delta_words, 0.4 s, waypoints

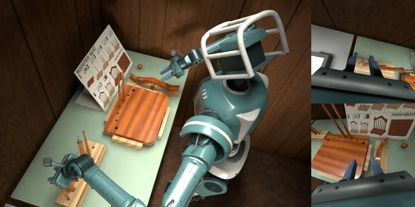R 114 1121 1061, -74 67 -8, -10 0 99, 40. L -304 1003 430, -62 77 18, 27 -1 96, 34. Base. Camera 1302, 5 79 61, 100 -7 0

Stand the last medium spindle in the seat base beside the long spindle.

R right 0 L left 2 down 41 away 2 tipaway 0 close 6 B500500500
